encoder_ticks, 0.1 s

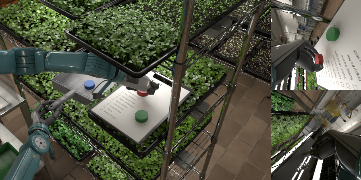R joints 53 -20 -98 56 11 10 -51, 338 364 43, 61 79 -8, -79 60 -11, 12, tips 16 32 124, 21 56 124, 3 63 125. L joints 63 36 -48 81 24 -69 3, 658 328 139, 25 51 -82, -94 35 -7, 36, tips 15 -19 124, 21 -71 125, 4 -71 125. Torso joints 409. Camera 571 -371 812, 6 72 -69, 100 -8 0
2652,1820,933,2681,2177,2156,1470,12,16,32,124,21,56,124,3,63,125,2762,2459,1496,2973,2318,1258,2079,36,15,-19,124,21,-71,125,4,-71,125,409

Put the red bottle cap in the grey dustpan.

2651,1821,934,2681,2177,2159,1470,0,19,45,120,20,54,123,4,50,119,2710,2538,1522,3065,2339,1283,2087,21,16,-33,121,21,-62,123,4,-66,124,409
